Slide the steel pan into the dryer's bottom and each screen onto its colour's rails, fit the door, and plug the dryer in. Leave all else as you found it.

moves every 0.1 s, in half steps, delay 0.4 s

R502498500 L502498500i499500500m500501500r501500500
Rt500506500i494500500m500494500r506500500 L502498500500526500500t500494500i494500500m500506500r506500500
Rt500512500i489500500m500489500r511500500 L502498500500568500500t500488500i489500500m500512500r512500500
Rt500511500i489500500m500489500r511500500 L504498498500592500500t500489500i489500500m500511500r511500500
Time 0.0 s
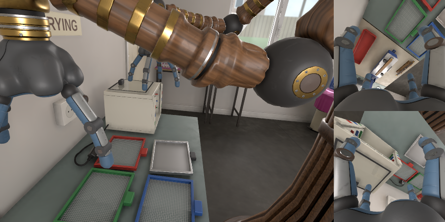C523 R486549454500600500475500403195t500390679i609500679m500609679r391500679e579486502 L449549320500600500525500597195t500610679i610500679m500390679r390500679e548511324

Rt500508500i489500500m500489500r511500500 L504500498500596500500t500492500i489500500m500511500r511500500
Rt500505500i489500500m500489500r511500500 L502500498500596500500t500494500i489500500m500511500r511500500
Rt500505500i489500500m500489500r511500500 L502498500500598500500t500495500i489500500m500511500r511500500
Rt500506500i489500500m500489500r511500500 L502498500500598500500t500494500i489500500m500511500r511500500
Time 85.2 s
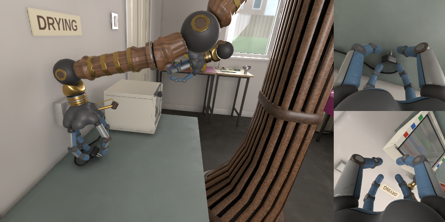C523 R506543493409541510489500401060t500460679i540500679m500540679r460500678e564495587 L438601393521598499587480456064t500542679i541500679m500458679r458500679e522497391

Lt500496500i495500500m500505500r505500500
Lt500496500i495500500m500505500r506500500
Lt500496500i495500500m500506500r506500500
Lt500496500i495500500m500506500r506500500
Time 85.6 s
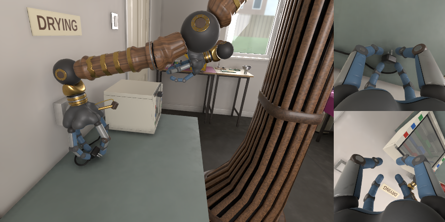C523 R506543493409541510489500401060t500460679i540500679m500540679r460500678e564495587 L438601393521598499587480456052t500536679i535500679m500464679r464500679e522497391

Lt500496500i499500499m500501499r503499499
Lt500496500i500500499m500500499r502499499
Lt500496500
Lt500496500
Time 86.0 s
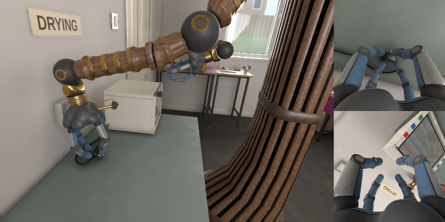C523 R506543493409541510489500401060t500460679i540500679m500540679r460500678e564495587 L438601393521598498587480456042t500531679i530500679m500470679r469501680e522497391

Lt500496500
Lt500496500
Lt500496500
Lt500495500
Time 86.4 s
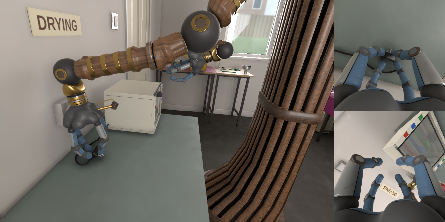C523 R506543493409541510489500401060t500460679i540500679m500540679r460500678e564495587 L438601393521598498587480456035t500526679i531500679m500471679r470501680e522497391

Lt500492496i486500494m500513494r515500493
Lt500487492i477500489m500522489r524500488
Lt500490493i481501491m500519491r520500490
Li481501490m500519490r520500489
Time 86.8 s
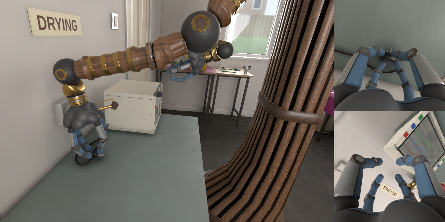C523 R506543493409541510489500401060t500460679i540500679m500540679r460500678e564495587 L438601393521598498587480456031t500521679i531500679m500471679r470501680e522497391

Lt500489493i479501489m500520489r521500489
Li478500489m500521489r522500489
Lt500488493i477500488m500522488r523500488
Lt500488493i476500487m500523487r524500487
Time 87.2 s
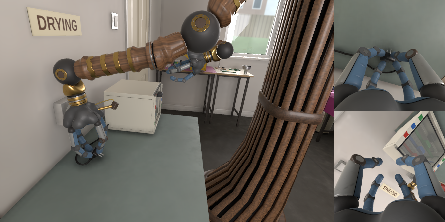C523 R506543493409541510489500401060t500460679i540500679m500540679r460500678e564495587 L438601393521598498587480456027t500519678i529500679m500472679r472500679e522497391

Lt500487493i475501487m500525486r525499487
Lt500486492i474501486m500526485r526499486
Li473501485m500527484r527499485
L502498502t500485491i472500484m500528483r528499484
Lt500484491i471500484m500529483r529499484
Li470500483m500530482r530499483
L502498500t500483490i469501482m500531481r531499482
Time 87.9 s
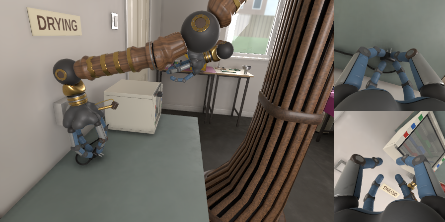C523 R506543493409541510489500401060t500460679i540500679m500540679r460500678e564495587 L438601393521598498587480456026t500518677i529500678m500473679r473501678e522497391

Li468501481m500532480r532499481
Lt500482489i467501480m500533479r533499480
Lm500534478r534499480
Lt500481488i465501479m500535477r535499479
hold
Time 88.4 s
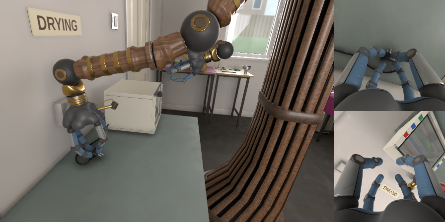C523 R506543493409541510489500401060t500460679i540500679m500540679r460500678e564495587 L438601393521598499587480456026t500518677i528499678m500473679r473501678e522497391

Lt500479487i464501477m500537475r537499477
Li463501477
hold
Lt500480487m500538474r537498477
Lt500481489i466501479m500536477r535498479
L504496502500498502500m500536476
L504482502498494504500t500480487i463501477m500538474r537498477
L504468502497490508500t500482489i465502479m501536476r535498479
L506470503493484515500
L511478505488478519500t500479486i461502475m500540471r539498475
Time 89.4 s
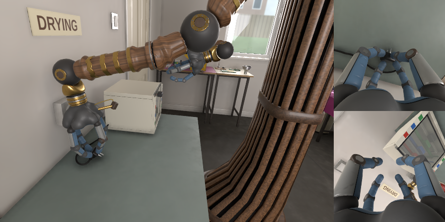C523 R506543493409541510489500401060t500460679i540500679m500540679r460500678e564495587 L438601393521598499588481456025t500518677i528499678m500473679r473500678e522497391

L511480505486474521500t500476483i457501470m500544466r542499470
L508482503488474521500t500473481i454501466m500547462r546499466
L507484505490472523500
L507482505490472523500t500476484i456501469m500545465r543499470
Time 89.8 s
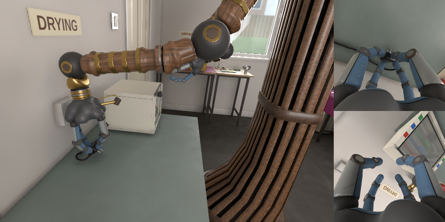C523 R506543493409541510489501401060t500460679i540500679m500540679r460500678e564495587 L438596394513599496593487466025t500518677i528500678m500473679r473500678e530502390

L507482505490472523500t500481488i463501476m500539472r536499477
L505482506492472523500t500478486i459501472m500543468r539499474
L507482507494472523500t500481488i463501476m500539472r536499477
L505480506494472523500t500483490i465501479m500537475r534499480
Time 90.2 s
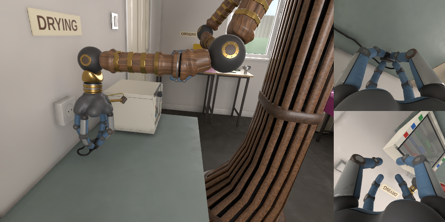C523 R506543493409541510489500401060t500460679i540500679m500540679r460500678e564495587 L439592394497599489599502487025t500517676i528499678m500473679r473500678e544510393

L505480508496472524500t500481488i463501476m500539472r536499477
L505482510498472524500t500483489i465501478m500537474r534499479
L505482510498472524500t500481488i463501476m499539472r536499477
L503482508498472526500r536499478
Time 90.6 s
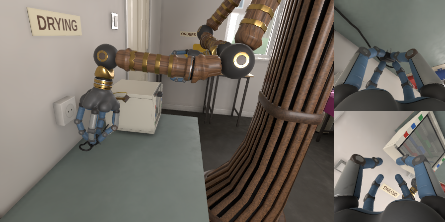C523 R506543493409541510489500401060t500460679i540500679m500540679r460500678e564495587 L440588395483597482598519508025t500517677i528499678m501473679r473500678e555516400

L503482508500472526500t500478486i459500472m499543468r540499474
L503482508502472526500t500475483i455500468m499546463r544499469
L503480510502474526500t500474482i454500466m500548461r545499467
L501480510504474526500m500548460
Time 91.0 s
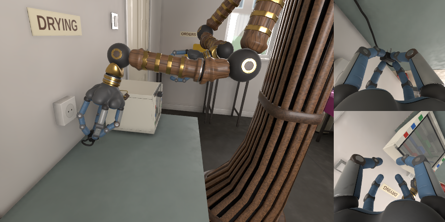C523 R506543493409541510489500401060t500460679i540500679m500540679r460500678e564495587 L439584397470592476589536529025t500518677i528500678m501473679r473500678e564520407

L501482510505474528500i454501466
L501486510505476528500
L499484510507476528500
L499484508509476527500
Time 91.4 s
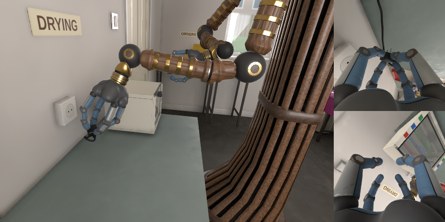C523 R506543493409541510489500401060t500460679i540500679m500540679r460500678e564495587 L439580398458586471572551547025t500517676i528499678m500473679r473500678e572522414

L501486510509478527500
L499484510509478529500
L497486510511478529500
L497488508511480529500
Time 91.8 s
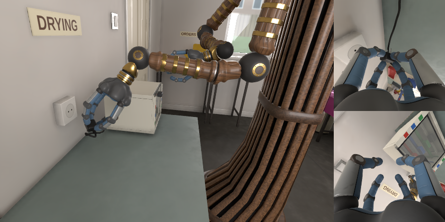C523 R506543493409541510489500401060t500460679i540500679m500540679r460500678e564495587 L438577400447578467550560563025t500517676i528499678m500473679r473500678e579523421

L497488508511480529500e519498526
L499488508513482529500
L497488506515482529500
L497490508515482529500t500475483m501548459r545498468
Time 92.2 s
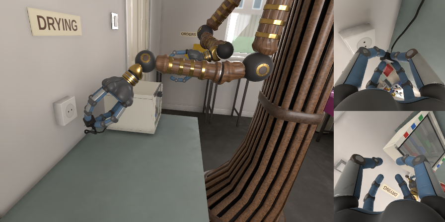C523 R506543493409541510489500401060t500460679i540500679m500540679r460500678e564495587 L437574402438569463524562574025t500517676i528499678m500473679r473500678e585523426

L495492507515484531500
L495492507515484531500
L495494507517484529500
L494494505517486531500
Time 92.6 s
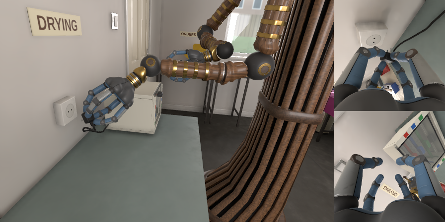C523 R506543493409541510489500401060t500460679i540500679m500540679r460500678e564495587 L435571404429559460500556583025t500517676i528499678m500473679r473500678e589523431

L494494505517488531500
L492496505519488530500
L492496503519488530500
L494496503519490528500
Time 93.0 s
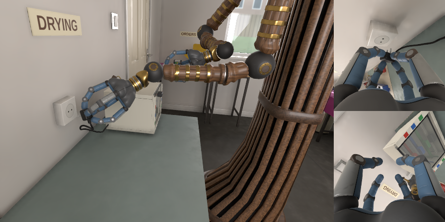C523 R506543493409541510489500401060t500460679i540500679m500540679r460500678e564495587 L433570405423547458478542588025t500517677i528499678m500473679r473500678e591522435

L494498503514492523500
L496498500510496517500t500476484m500549458r544497469e492500501
L500498500507498509500
hold
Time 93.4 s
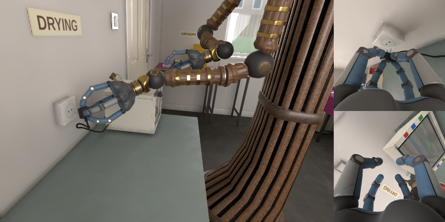C523 R506543493409541510489500401060t500460679i540500679m500540679r460500678e564495587 L431569406417535456462522590025t500517677i528499678m500473679r473500678e591522437

L502496500
hold
hold
hold
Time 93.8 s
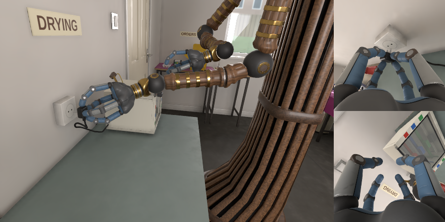C523 R506543493409541510489500401060t500460679i540500679m500540679r460500678e564495587 L430569406415530456458512590025t500517677i528499678m500473679r473500678e591522438

hold
L502498500
L496498500
L492498501500498500500m501549457
L492498501
L492500499500498500500
L490498501
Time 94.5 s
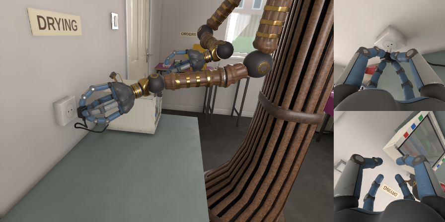C523 R506543493409541510489500401060t500460679i540500679m500540679r460500678e564495587 L430568406415530456458512590025t500517677i528499678m500473679r473500678e591522438

L492498501
L492498501
L492498501
L492498501
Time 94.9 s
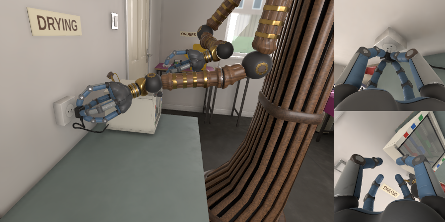C523 R506543493409541510489500401060t500460679i540500679m500540679r460500678e564495587 L427569406416530455456512589025t500517677i528499678m500473679r473500678e588522434

L490496501t500476485m500550456
L490496501
L488496501
L486498501
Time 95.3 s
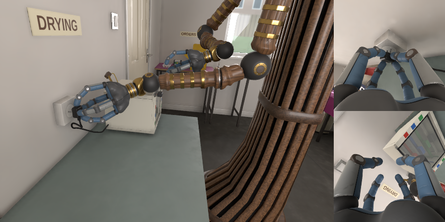C523 R506543493409541510489500401060t500460679i540500679m500540679r460500678e564495587 L425569407416530455456512589025t500517677i528500678m500473679r473500678e585523431

L488498501
L488496501
L486496499
L502498500500500500500
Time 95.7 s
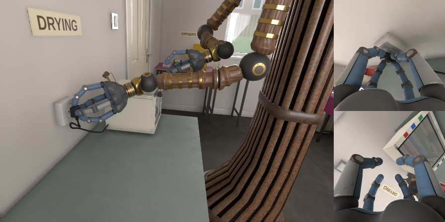C523 R506543493409541510489500401060t500460679i540500679m500540679r460500678e564495587 L423569407416530454456512589025t500517677i528499678m500473679r473500678e583523427

Lt500472479i455501467m500546465r546501466
hold
hold
hold
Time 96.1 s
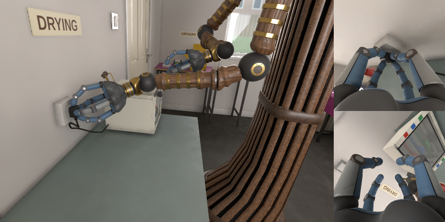C523 R506543493409541510489500401060t500460679i540500679m500540679r460500678e564495587 L422569407416530454456513589025t500517677i528499678m500473679r473499678e581523424

hold
L500496500502502502500
L496496500
L492496501
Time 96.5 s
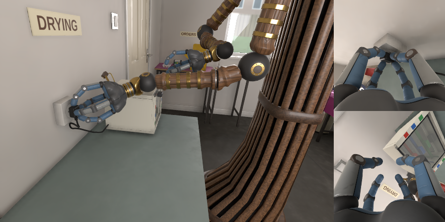C523 R506543493409541510489500401060t500460679i540500679m500540679r460500678e564495587 L422569407417530454456513589024t500516676i528499678m500472679r473499678e581523425

L488496501
L484496500t500474481m499547464
L480496500
L476496500
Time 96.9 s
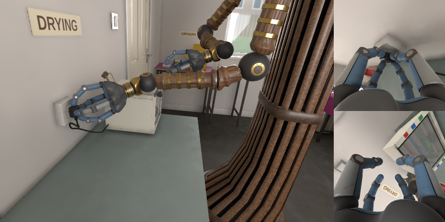C523 R506543493409541510489500401060t500460679i540500679m500540679r460500678e564495587 L422569407416530454456512589024t500516676i528498678m500472679r473498678e581523425

L476496500
L500500498500500500500
L502498498500502500500
hold
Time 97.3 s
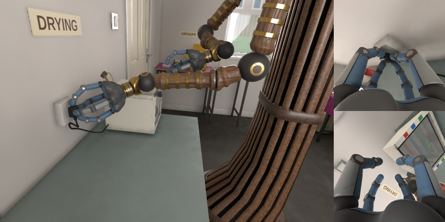C523 R506543493409541510489500401060t500460679i540500679m500540679r460500678e564495587 L421569407417530454455513588024t500515675i528498677m500472679r473498678e579523422

hold
hold
hold
Lt500480486i464502477m500538475r537501477
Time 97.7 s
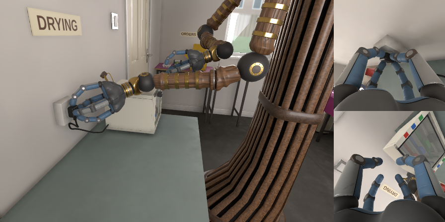C523 R506543493410541510489500401060t500460679i540500679m500540679r460500678e564495587 L421569407417530453455513588024t500515675i528497677m500472679r473498678e579523422

L500498500500500500500t500493496i487501494m500514493r514500494
L502498500t500501500i500500501m500499500r500500501
L504498500t500501500i501500500m500499500r499500500
L508498499500500500500t500502500i502500500m500498500r499500499
L516500497t500502500i502501500m500497500r499500499
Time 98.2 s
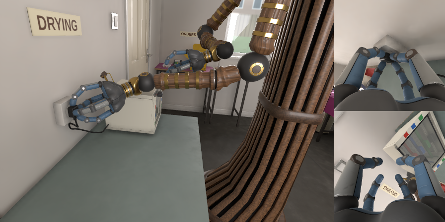C523 R506543493409541510489500401060t500460679i540500679m500540679r460500678e564495587 L421569407417530453455513588024t500515675i528497677m500472679r473498678e579523423

L532498495t500508500i505501499m500494499r495501499
L550494495t500516502i510502500m500493500r492501501
L570484495t500515502i508502500m500496500r494502501
L582474494t500509502i504501501r498501501
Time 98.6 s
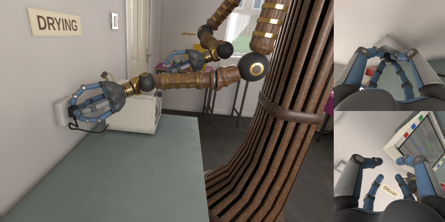C523 R506543493409541510489500401060t500460679i540500679m500540679r460500678e564495587 L421569408417530453455514588028t500518676i531497678m500470680r471498679e580523424

L586466492i498501501
L581464490i496500501
L566470492
L546476494i498500500
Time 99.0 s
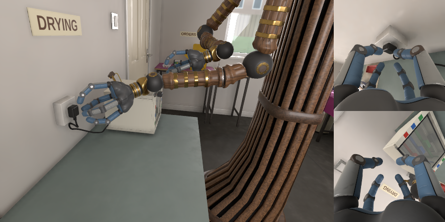C523 R506543493409541510489500401060t500460679i540500679m500540679r460500678e564495587 L431567406417530454455513589049t500532678i539499678m500464679r465499679e592522439

L524486494
hold
L502498498
L502498500
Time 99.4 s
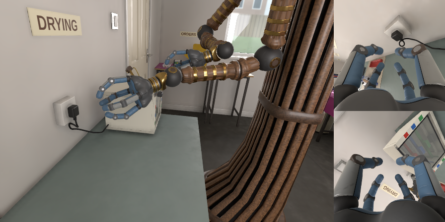C523 R506543493409541510489500401060t500460679i540500679m500540679r460500678e564495587 L449561405417530454456513589052t500535679i537500679m500464679r465500679e608516453

hold
hold
hold
L504500498
